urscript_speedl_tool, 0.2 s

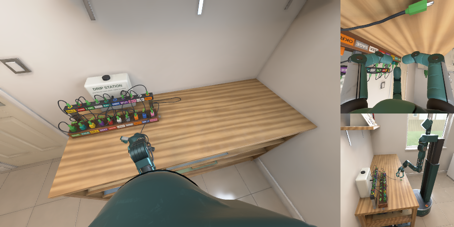R -242 620 286, -70 67 26, -55 -27 -79, 25, tips 0 -21 137, 18 10 136, -18 10 136. Base. Camera 709, 0 77 64, 100 0 0

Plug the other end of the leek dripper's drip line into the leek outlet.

speedl(in_tool([0.072, -0.008, -0.014, 0.09, 0.89, -0.99]), a=5)
rq_move(212)
set_thumb([0.000, 0.000, 0.000])
set_index([0.000, 0.000, 0.000])
set_middle([0.000, 0.000, 0.000])
set_base([0.000, 0.000, 0.00])
